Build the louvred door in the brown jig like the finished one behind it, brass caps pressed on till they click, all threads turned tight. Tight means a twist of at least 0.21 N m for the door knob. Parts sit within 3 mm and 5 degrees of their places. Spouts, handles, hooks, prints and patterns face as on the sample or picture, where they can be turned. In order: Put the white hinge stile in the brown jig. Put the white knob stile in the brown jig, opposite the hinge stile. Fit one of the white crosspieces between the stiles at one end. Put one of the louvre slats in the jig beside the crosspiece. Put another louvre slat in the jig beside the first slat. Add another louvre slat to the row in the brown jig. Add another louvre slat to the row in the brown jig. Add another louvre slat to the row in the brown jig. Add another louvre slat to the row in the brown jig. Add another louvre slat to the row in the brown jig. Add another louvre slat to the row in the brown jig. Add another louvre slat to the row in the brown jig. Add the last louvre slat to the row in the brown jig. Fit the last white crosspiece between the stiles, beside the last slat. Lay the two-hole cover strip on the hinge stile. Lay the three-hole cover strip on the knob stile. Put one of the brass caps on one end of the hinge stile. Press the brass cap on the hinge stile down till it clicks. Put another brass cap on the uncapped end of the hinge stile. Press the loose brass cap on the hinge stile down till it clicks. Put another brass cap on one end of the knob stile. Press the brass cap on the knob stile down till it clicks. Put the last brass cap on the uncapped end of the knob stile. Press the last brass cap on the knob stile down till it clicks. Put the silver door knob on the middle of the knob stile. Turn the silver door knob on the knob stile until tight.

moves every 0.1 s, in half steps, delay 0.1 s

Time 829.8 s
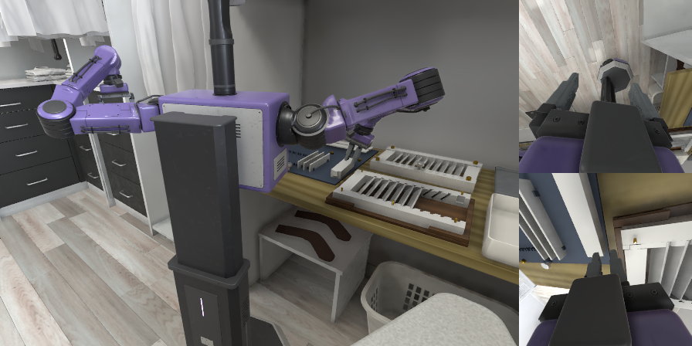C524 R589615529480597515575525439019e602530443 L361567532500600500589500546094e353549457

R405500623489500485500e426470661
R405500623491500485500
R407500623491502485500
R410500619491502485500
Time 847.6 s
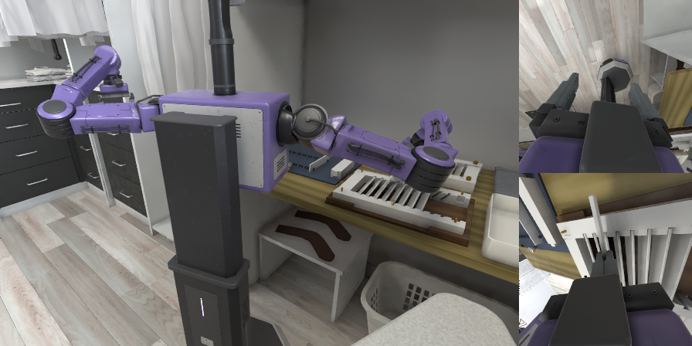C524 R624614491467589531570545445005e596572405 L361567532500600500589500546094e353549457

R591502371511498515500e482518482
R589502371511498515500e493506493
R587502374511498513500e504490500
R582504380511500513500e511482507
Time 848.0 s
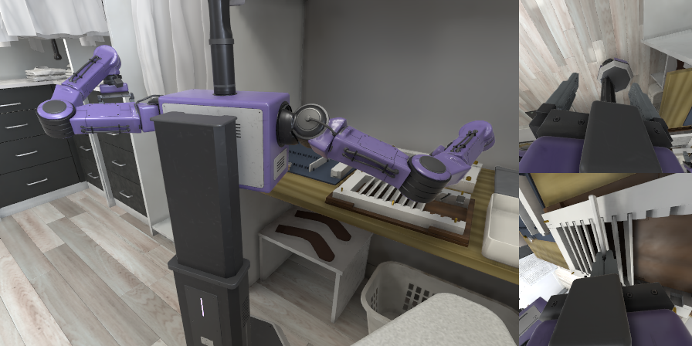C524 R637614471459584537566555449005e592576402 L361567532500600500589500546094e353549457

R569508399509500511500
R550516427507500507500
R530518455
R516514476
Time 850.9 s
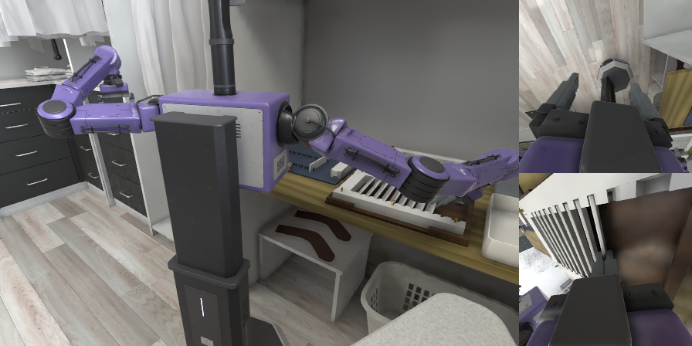C524 R642627459451579537563562452005e593577404 L361567532500600500589500546094e353549457

R500498500500500500514
R504494498
R513478491
R523458484
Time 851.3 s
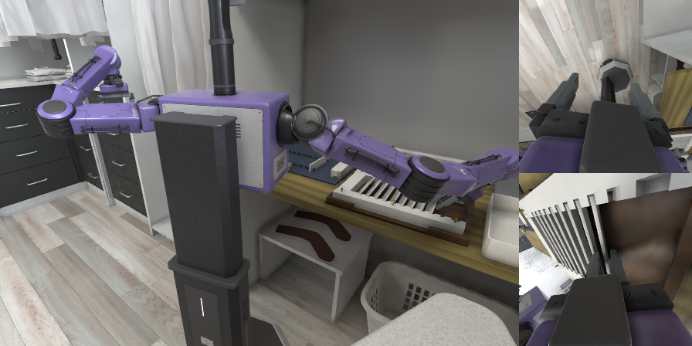C524 R642627459451579537563562452019e593577403 L361567532500600500589500546094e353549457

R521442492498500498500
R513436507495500494500
R485444539493500491500
R460458570491500489500e493506491
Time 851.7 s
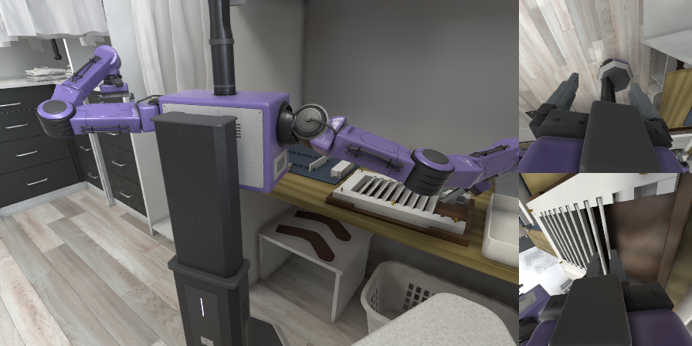C524 R645619458452580536564560452019e595573404 L361566532500600500589500546094e353549457

R436476594489502487500e489516491
R422488610489502485500e494514497
R414496616489502485500e498506502
R410498619488502483500e507494509
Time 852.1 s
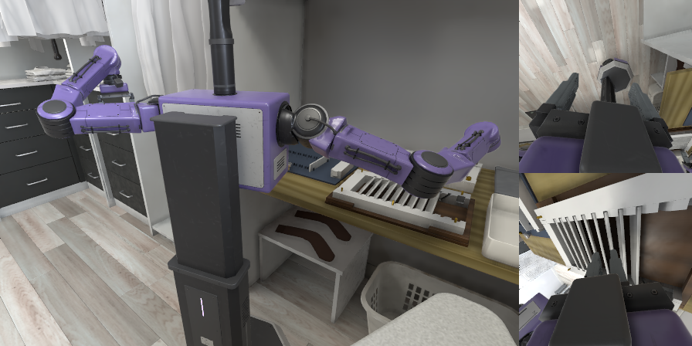C524 R636615472458585531567552448019e594574402 L361567532500600500589500546094e353549457

R410498619488502483500e518480520
R410500619489502485500e527462530
R408500621489502485500e536440543
R410500621489502485500
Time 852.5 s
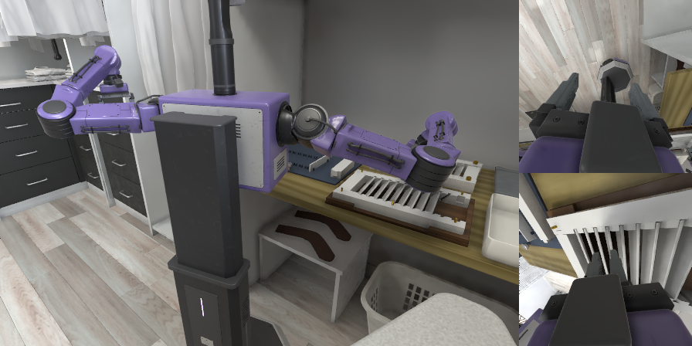C524 R622615491466591525571542444019e596571405 L361567532500600500589500546094e353549457

R410500619488502483500
R412500616488502483500
R412502616488502483500
R412502616489502485500
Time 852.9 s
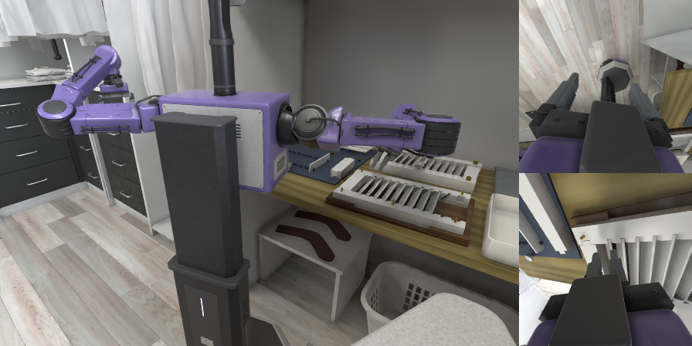C524 R608614509475595519574531440019e602554415 L361566532500600500589500546094e353549457

R410502619489502485500
R410502621491502485500
R409500623491502485500e465426664
R409500623491500485500
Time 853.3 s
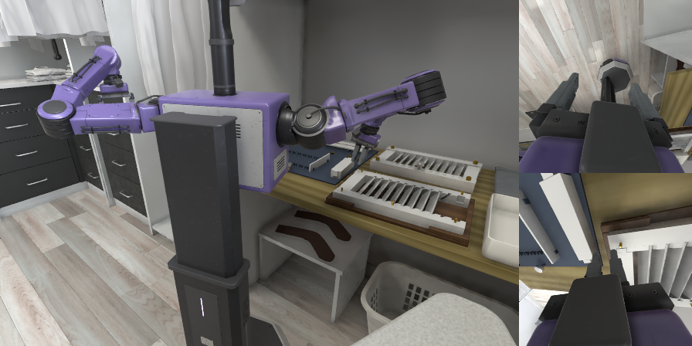C524 R595615527483598512576521438019e603532439 L361567532500600500589500546094e353549457

R409500623489500485500
R408500621489500485500
R410500617491502485500e421486646
R414502610491502485500e418500632
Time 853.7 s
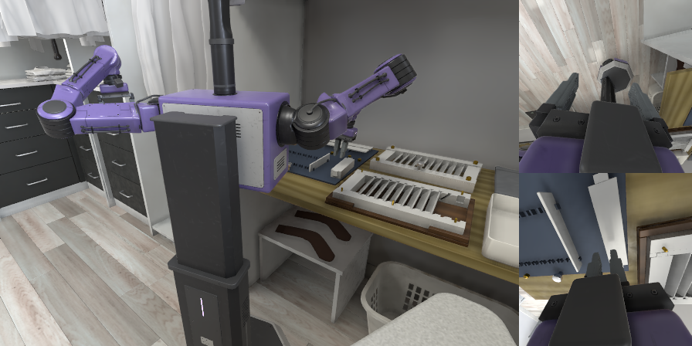C524 R582615545492599505577510437019e594524464 L361567532500600500589500546094e353549457

R425508599493502487500
R435514584493500489500
R455524558
R475530534
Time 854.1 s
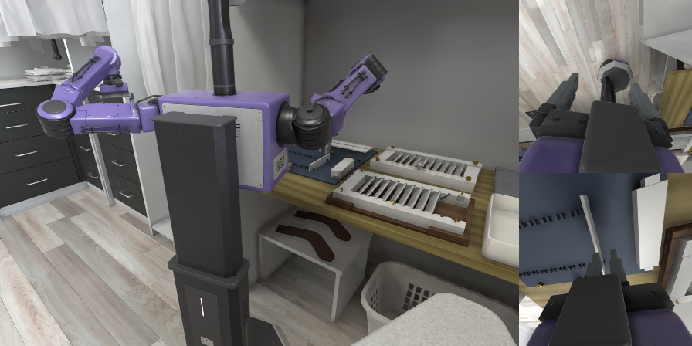C524 R570616560499600500577501436019e582525483 L361567532500600500589500546094e353549457

R489526515
hold
hold
hold
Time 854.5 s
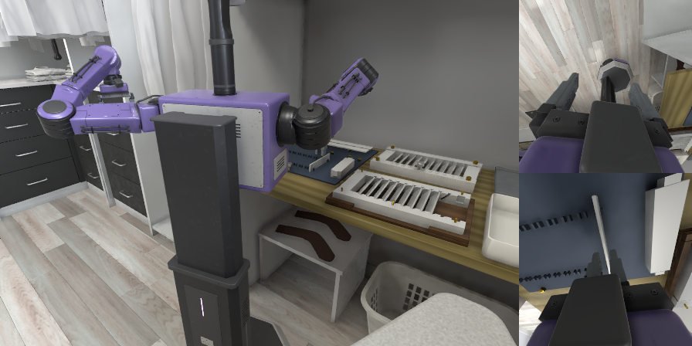C524 R568620563500600500577500436019e578528488 L361567532500600500589500546094e353549457

hold
hold
hold
hold
R500518502
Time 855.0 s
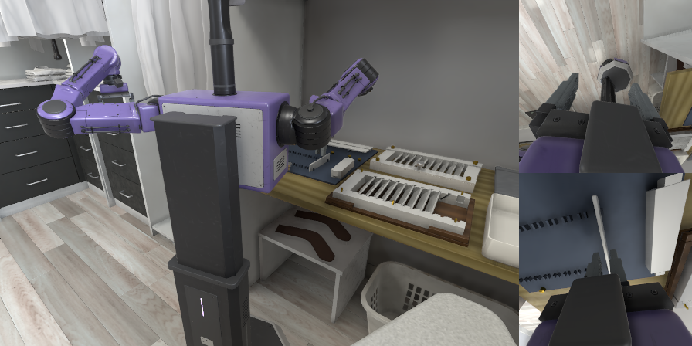C524 R568620563500600500577500436019e578528488 L361567532500600500589500546094e353549457

R500534502500502498500
R500548502
R500546502
R500534500500500500500
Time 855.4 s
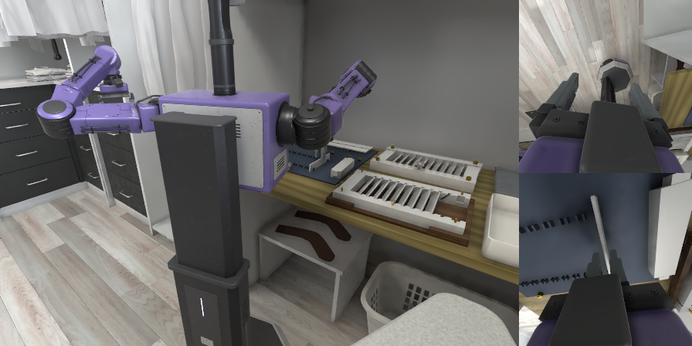C524 R568625563500600500576500435019e577530490 L361567532500600500589500546094e353549457

hold
hold
hold
hold
hold
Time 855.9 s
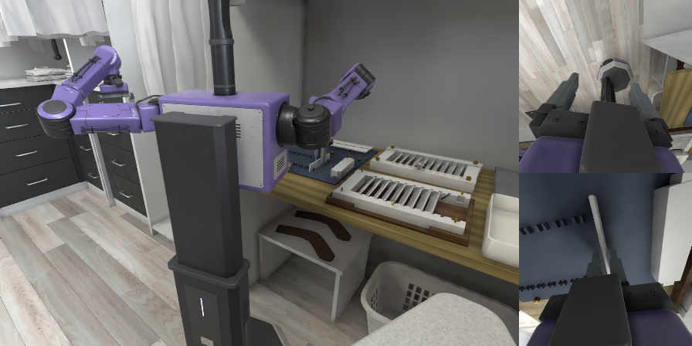C524 R568628563500600500576500435019e577532491 L361567532500600500589500546094e353549457

hold
R500500500500500500481
hold
hold
hold
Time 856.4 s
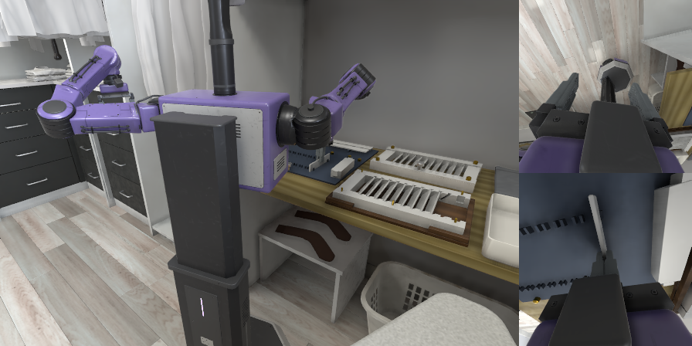C524 R568628563500600500576500435005e577532491 L361567532500600500589500546094e353549457

hold
R500498500
R500482500e505496493
R500456500
R505432493
R516418480502500502500
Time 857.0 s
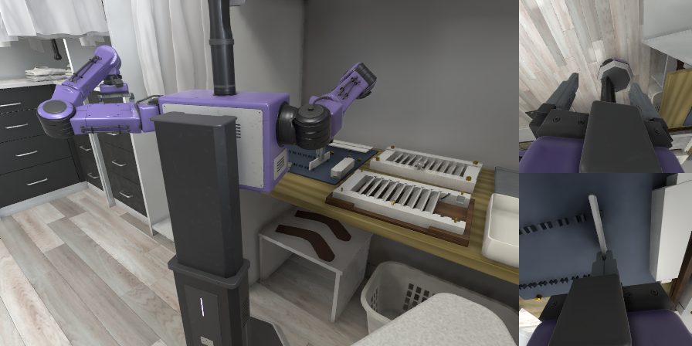C524 R568625563500600500576500436005e578531490 L361567532500600500589500546094e353549457

R535426461505500506500
R555448437507500509500e561468416
R573474415509500511500e579484392
R585490400511498513500
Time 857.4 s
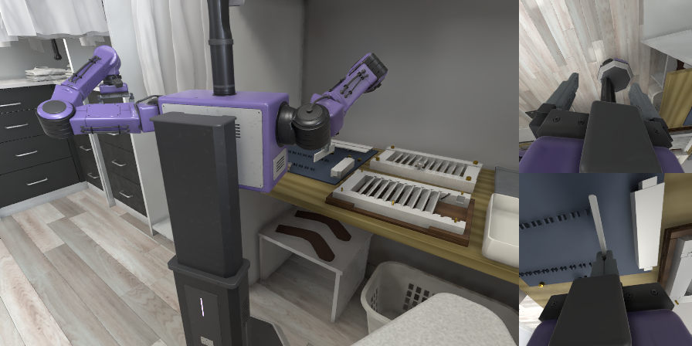C524 R573614557498600503576504436005e582524482 L361567532500600500589500546094e353549457

R593498391511498515500
R594502385511498515500
R592502383511498515500e566538345
R592504383513500515500e556554340
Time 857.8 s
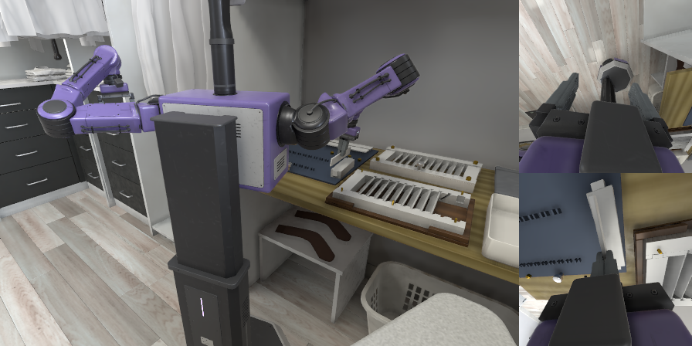C524 R588613541490599510576514437005e595524462 L361567532500600500589500546094e353549457

R594504383513500515500e544570339
R594504381513500515500e530586341
R592504381511498515500e516606344
R592504381511498515500
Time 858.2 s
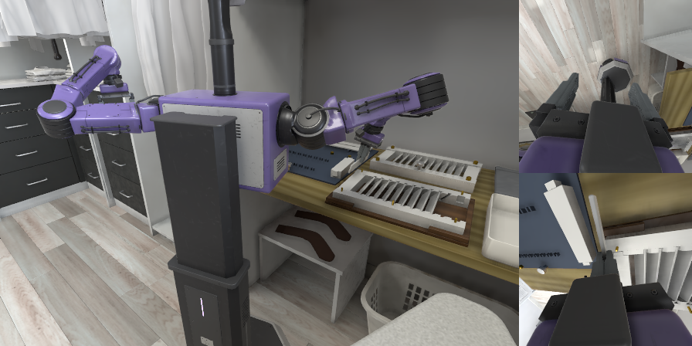C524 R602613523482597518575525438005e603534436 L361567532500600500589500546094e353549457

R588504382511498515500
R588506382511498515500e470662392
R588506380511498515500e460644415
R591508375511498513500
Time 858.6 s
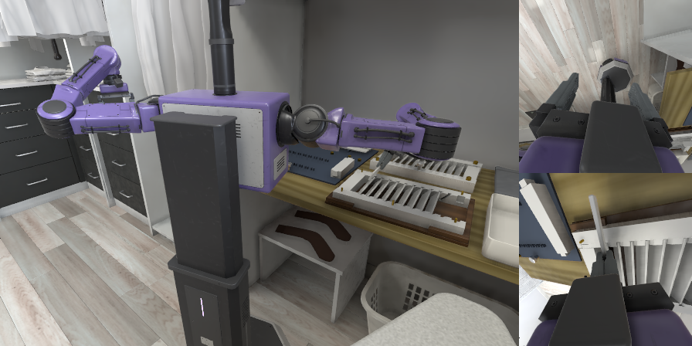C524 R616613505474593525573536442005e602556414 L361567532500600500589500546094e353549457

R593506373511500513500
R593504371511500513500
R591502371511500515500
R591502371511500515500e484520483
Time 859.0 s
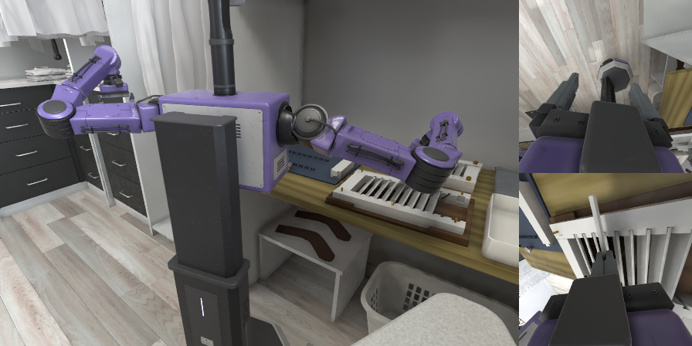C524 R629614486467589531570545445005e595572405 L361567532500600500589500546094e353549457

R589502371511498515500e493506493
R589502373511498515500e502494504
R585502376511498513500
R582502382511500513500
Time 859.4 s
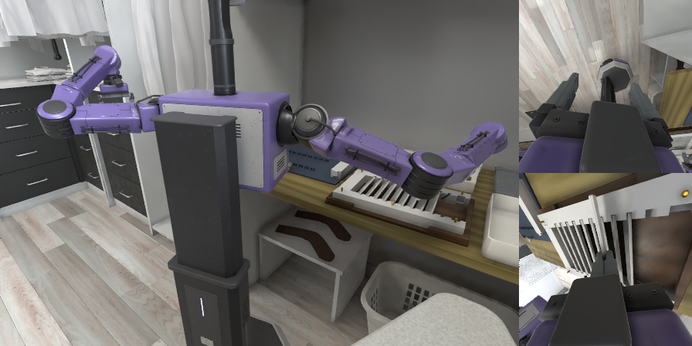C524 R643615467459584537566555449005e594574403 L361567532500600500589500546094e353549457

R567506402509500511500
R550514427
R532516455e514470519
R518512476500500500500e509478511
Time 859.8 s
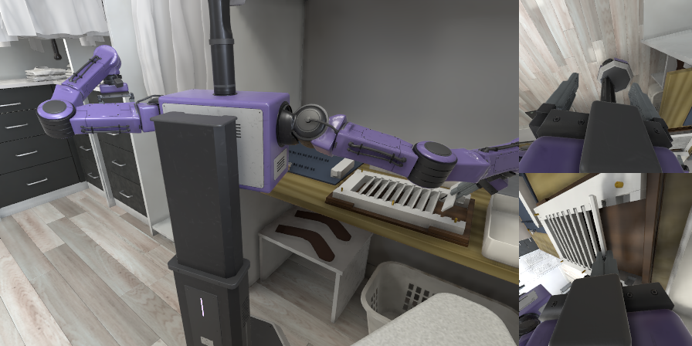C524 R653616452454579541563561452005e597569406 L361566532500600500589500546094e353549457

hold
hold
hold
hold
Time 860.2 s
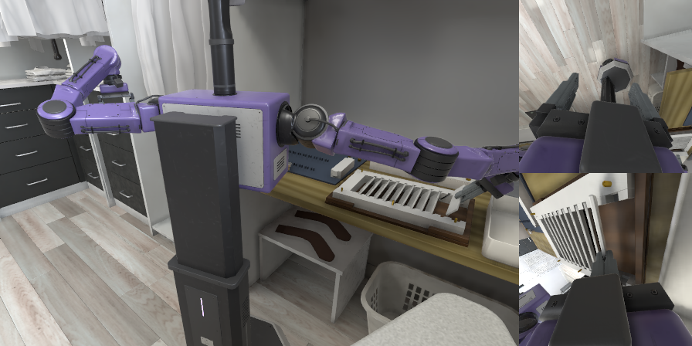C524 R654617450454579541563561452005e598567408 L361567532500600500589500546094e353549457

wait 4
R494504503
R490510505502500500500
R486514503
R486514501
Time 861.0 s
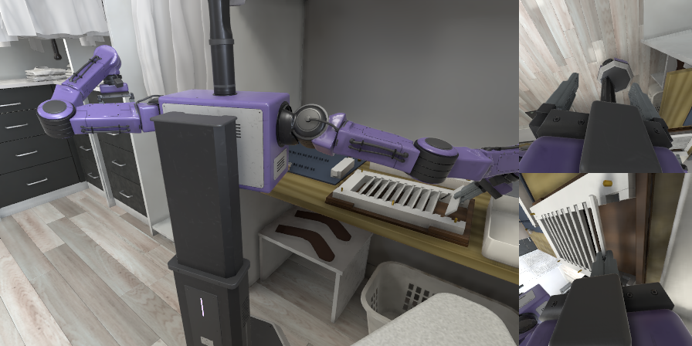C524 R654618451454579541563561452005e598567407 L361567532500600500589500546094e353549457

R488514501498498502500
R488514505496496504500
R487522511494494505500
R484530518
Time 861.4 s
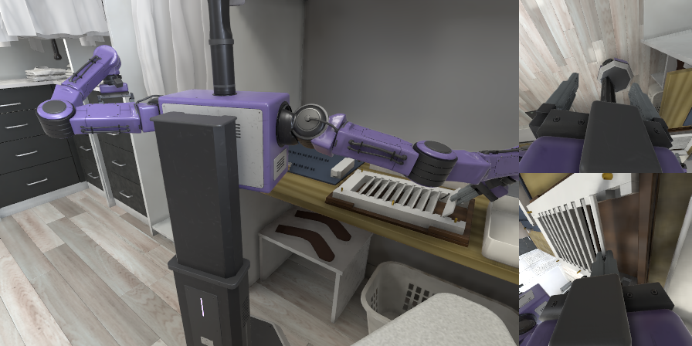C524 R651620451453579540563562452005e597569406 L361567532500600500589500546094e353549457

R480534520496496502500
R480534518
R483528516
R487520511
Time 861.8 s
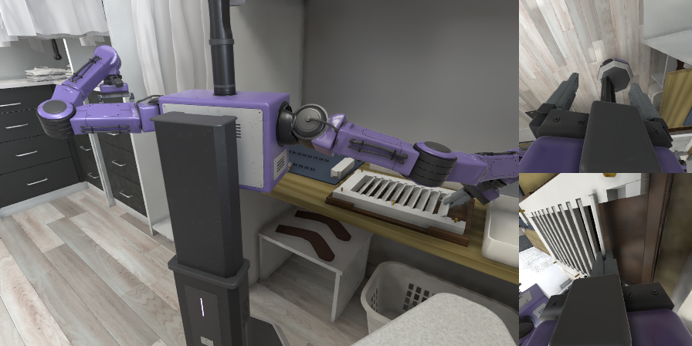C524 R649625454451579537563562453005e597569407 L361567532500600500589500546094e353549457

R493512507
hold
hold
hold
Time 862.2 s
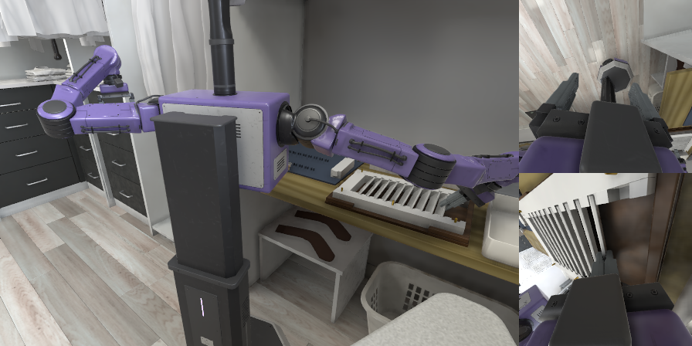C524 R647628455451579537563562453005e597570406 L361567532500600500589500546094e353549457

R500498500500500500515
R502494498
R513476491
R523460484
R523462484
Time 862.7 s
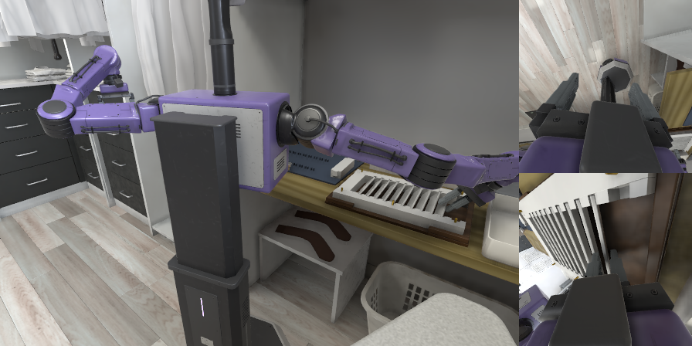C524 R648627455451579537563562453020e597570406 L361567532500600500589500546094e353549457

hold
R506490495
hold
hold
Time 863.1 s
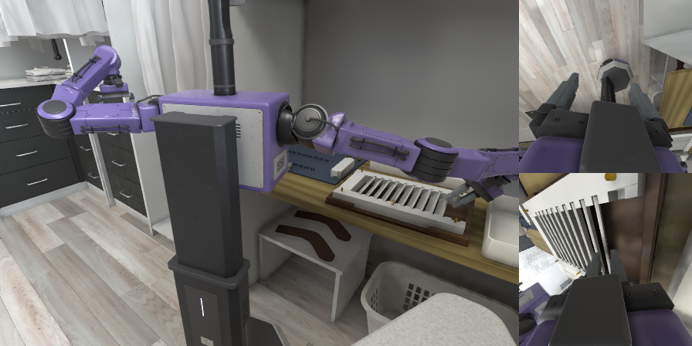C524 R650622453451579537563562453020e598567408 L361567532500600500589500546094e353549457

hold
R503478506498500496538
R500458518493500493500
R482454548491500489500
R459462576489500485500e484522477
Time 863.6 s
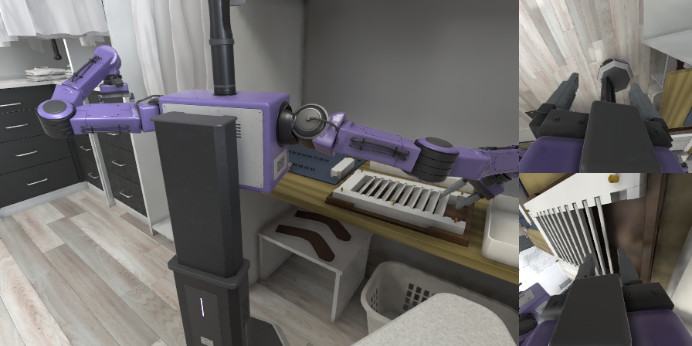C524 R651620453452580536564560452058e598567407 L361566532500600500589500546094e353549457

R437478600486500483500e482526478
R426486615486500481500e487524487
R419494622486500481500e496508496
R415498624486498481500
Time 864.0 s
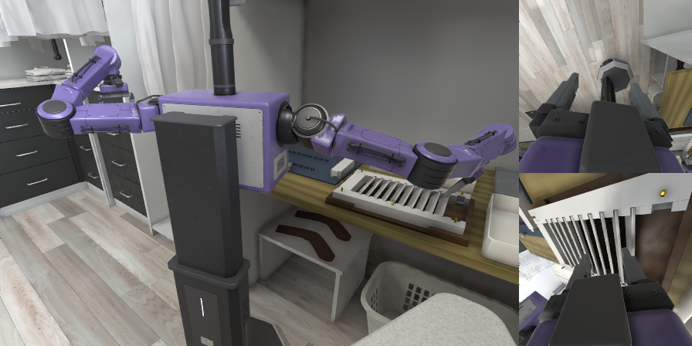C524 R643615467459586530568551448058e596569404 L361567532500600500589500546094e353549457

R413500624488498481500
R413502624486498481500
R413500624488500479500
R415500626486500479500
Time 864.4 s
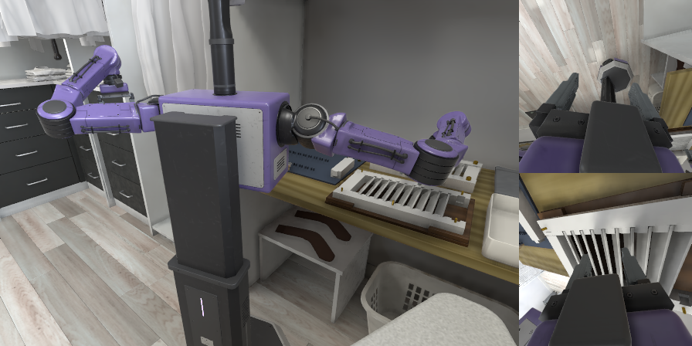C524 R630615486468592523574539445058e597567406 L361567532500600500589500546094e353549457

R415500624488500481500
R415500624486500481500
R415502624486498481500
R415500624486498481500
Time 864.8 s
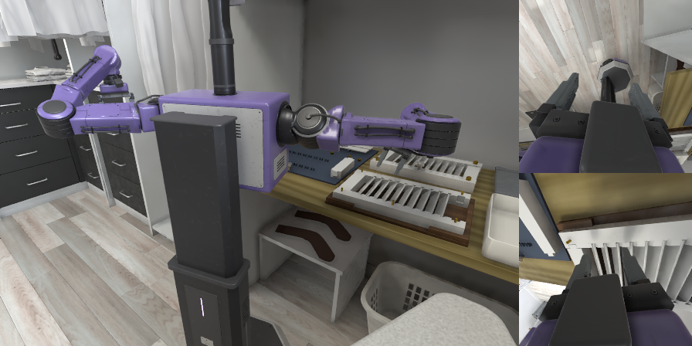C524 R617615505478596516577527443058e603552417 L361567532500600500589500546094e353549457

R415502624486498481500
R415500624488500481500
R417502622488500481500
R420504616488500481500e456452653
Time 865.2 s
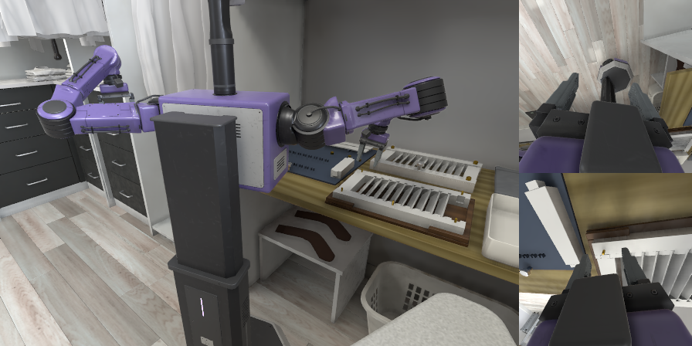C524 R605614524489599507580514442058e603534440 L361567532500600500589500546094e353549457

R429510603491500485500
R440516588493500487500
R457526562495500490500
R475534536
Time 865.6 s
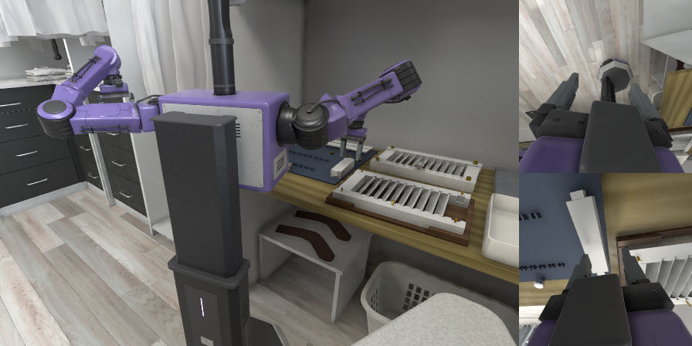C524 R593616541498600501581503441058e597528462 L361567532500600500589500546094e353549457

R489528517
hold
hold
hold
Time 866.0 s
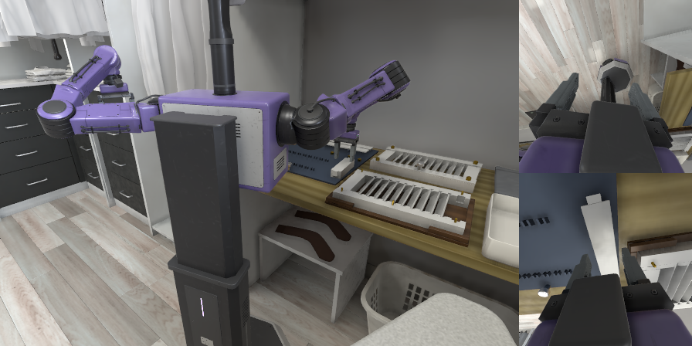C524 R590620545500600500581500441058e593529469 L361567532500600500589500546094e353549457

hold
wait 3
R500514500
R498528502
R498540502
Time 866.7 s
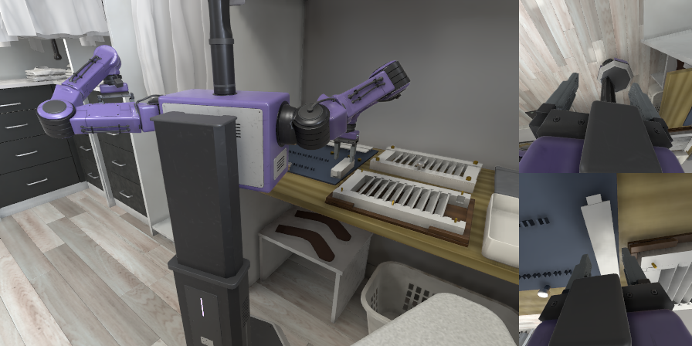C524 R590620545500600500581500441058e593529470 L361567532500600500589500546094e353549457

R500540502
R500530500
hold
hold
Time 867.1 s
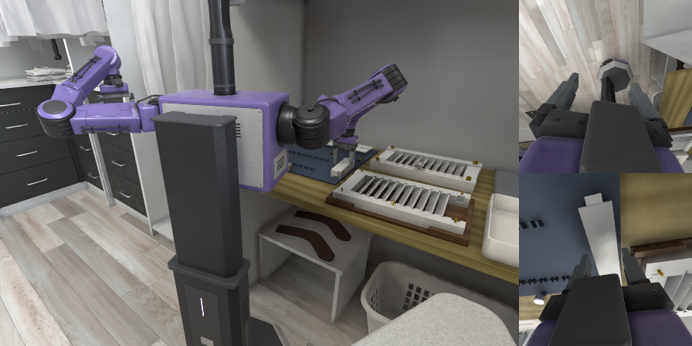C524 R590626546500600500581500441058e593531472 L361567532500600500589500546094e353549457

hold
hold
hold
hold
R500500500500500500460
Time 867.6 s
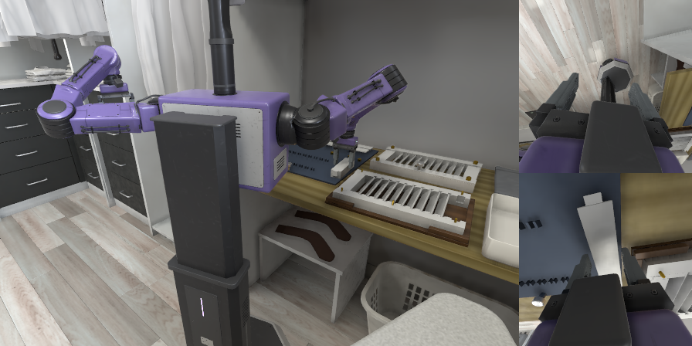C524 R590627546500600500581500441058e593532472 L361567532500600500589500546094e353549457

R500500500500500500460
R500500500500500500460
R500500500500500500490
R500500500500500500490
R500498500500500500490
R502484500
R502458500e503488486
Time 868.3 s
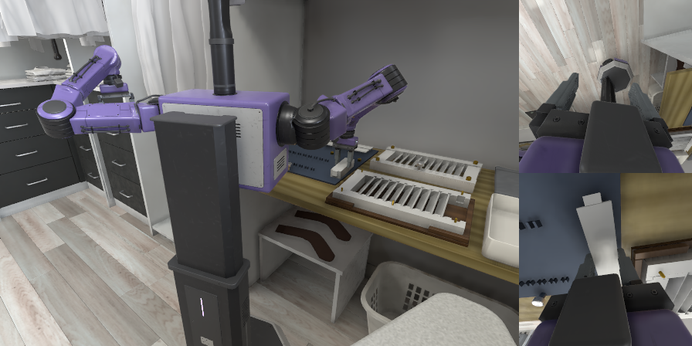C524 R590627546500600500581500441044e593532472 L361567532500600500589500546094e353549457

R505432493e506476473
R511412485e509470461
R527418465
R545440444
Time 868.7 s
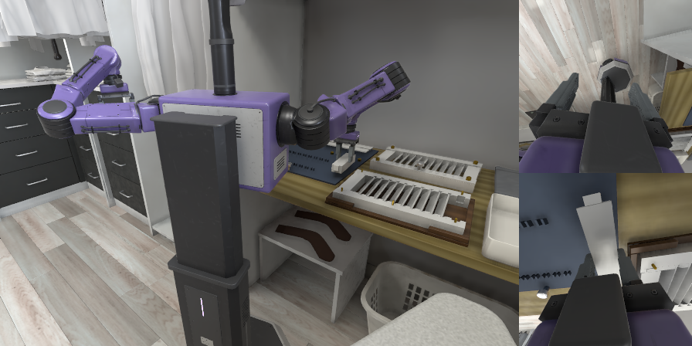C524 R591619545500600500581500441044e594529469 L361567532500600500589500546094e353549457

R567466420
R581486400
R590494389500500500500e537526380
R594498381e534540370
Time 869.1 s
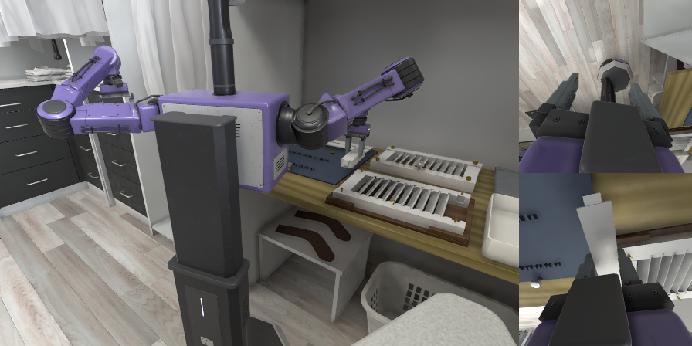C524 R599611535500600501581500441044e598526456 L361567532500600500589500546094e353549457

R593498379500502498500e528552367
R593500375500502498500
R591500375
R587502376500500500500e504622369
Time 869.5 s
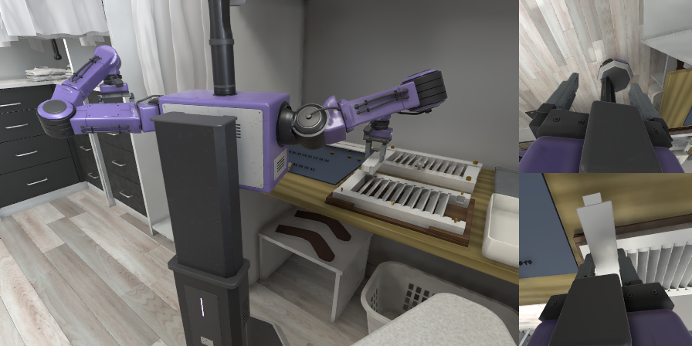C524 R614611516501600501580500441044e603533435 L361567532500600500589500546094e353549457

R585502376e491650378
R585504372500500498500e476660392
R586502368
R586502366
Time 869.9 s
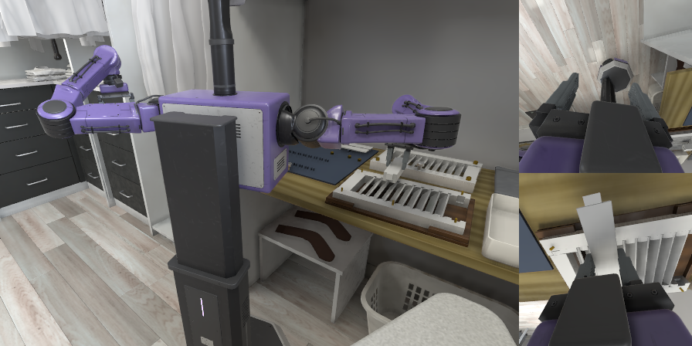C524 R627610497500600503581501441044e602554415 L361567532500600500589500546094e353549457

R584500364500502498500
R582500362
R580500360500502498500e458568460
R580500360e463554467
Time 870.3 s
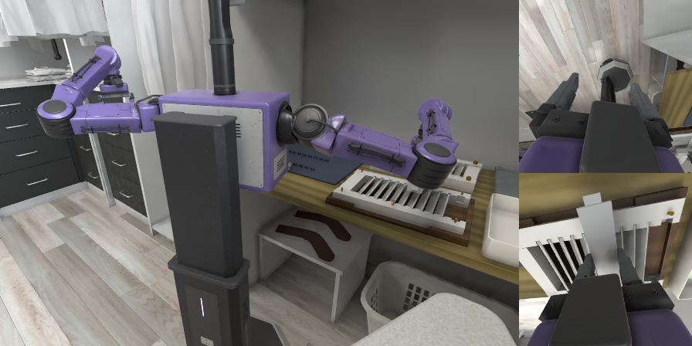C524 R640610477501600504581501441044e596571405 L361567532500600500589500546094e353549457

R574502367498502498500e468546477
R567508379e476532484
R551516403498502498500e482516484
R534528435e486506483
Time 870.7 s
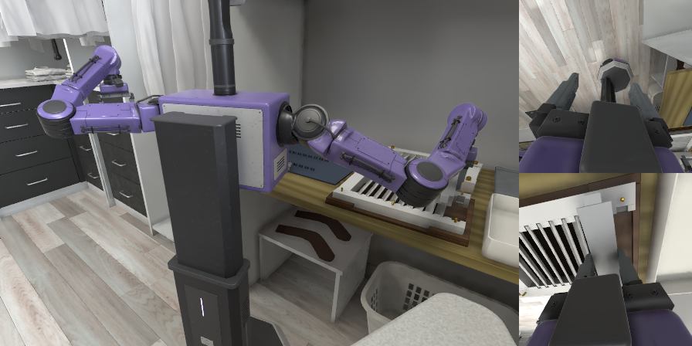C524 R651611457502600504580501440044e590579401 L361566532500600500589500546094e353549457

R519528464
R509520485
R503510494
hold
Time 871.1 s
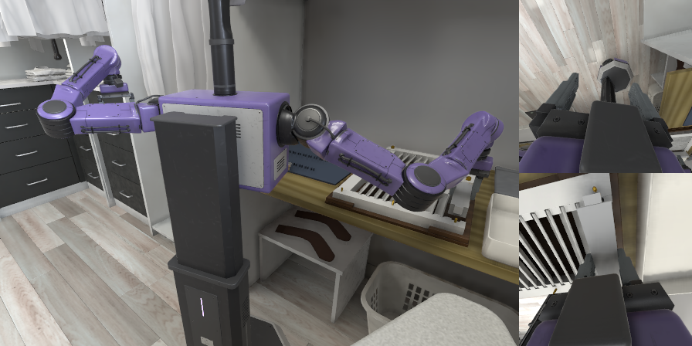C524 R656615449503600503580500440044e589580399 L361566532500600500589500546094e353549457

hold
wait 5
R500502500
R500506500
R500510500
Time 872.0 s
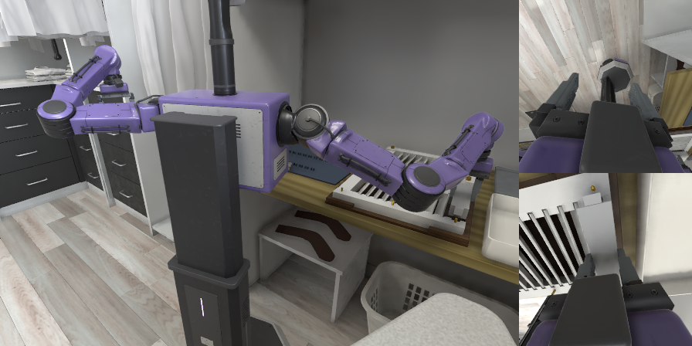C524 R656615449503600503580500440044e589581399 L361567532500600500589500546094e353549457

R498510498
R496510496
R496508496500500502500
R498508498498500502500
